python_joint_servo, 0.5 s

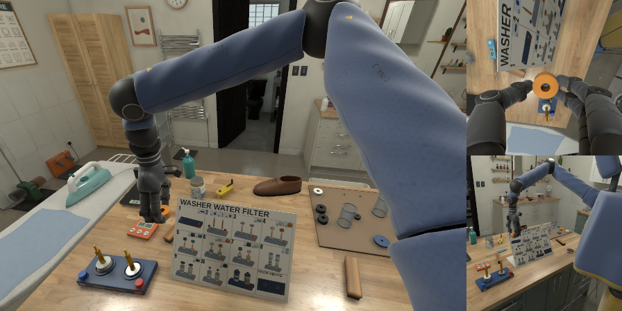R joints 118 13 -111 109 -68 21 23, 667 68 305, -1 -1 -100, -95 31 1, 39, tips 0 -31 176, 15 31 178, -15 30 178. Torso joints 808. Base. Camera 145 -26 787, 83 -22 -51, -25 -97 0
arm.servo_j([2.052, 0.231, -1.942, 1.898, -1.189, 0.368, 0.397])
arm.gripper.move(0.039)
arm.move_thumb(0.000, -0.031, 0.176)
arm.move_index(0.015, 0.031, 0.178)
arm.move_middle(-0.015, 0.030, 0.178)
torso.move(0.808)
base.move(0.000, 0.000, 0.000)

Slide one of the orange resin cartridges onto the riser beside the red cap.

arm.servo_j([1.923, 0.017, -1.955, 1.712, -1.143, 0.296, 0.497])
arm.gripper.move(0.025)
arm.move_thumb(0.000, -0.022, 0.173)
arm.move_index(0.015, 0.022, 0.176)
arm.move_middle(-0.015, 0.022, 0.176)
